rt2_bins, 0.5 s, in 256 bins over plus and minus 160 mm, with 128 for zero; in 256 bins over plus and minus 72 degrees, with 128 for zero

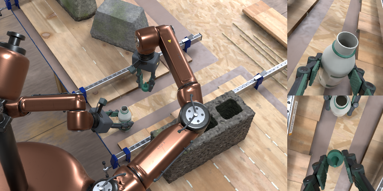R 666 -243 994, 1 -1 -100, 21 98 -1, 32. L 564 -173 868, 59 -51 -62, -66 -75 0, 54. Camera -382 -435 2286, 60 12 -79, 20 -98 1

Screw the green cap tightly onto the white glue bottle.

0 72 166 125 129 128 159 213 128 128 128 128 128 128 172
